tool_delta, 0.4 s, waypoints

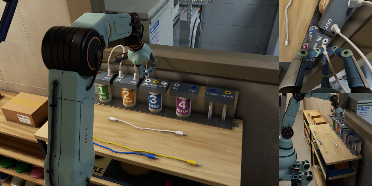R 1 508 894, 22 92 34, 29 -39 87, 9, tips 0 -13 145, 10 6 145, -11 6 145. Base. Camera 718, -3 57 82, 100 5 0

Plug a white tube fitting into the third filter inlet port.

R502514513499500500491t500514492i480489486m520489487 B500500500
